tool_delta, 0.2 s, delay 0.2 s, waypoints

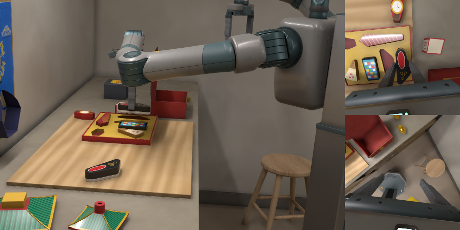R 299 224 2058, 0 100 0, 73 0 68, 128. L -136 464 1800, 0 100 -1, -1 1 100, 45. Base. Camera 545, 1 27 96, 100 -5 0

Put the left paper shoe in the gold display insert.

R501500501 L499499525499500501498 B500500500
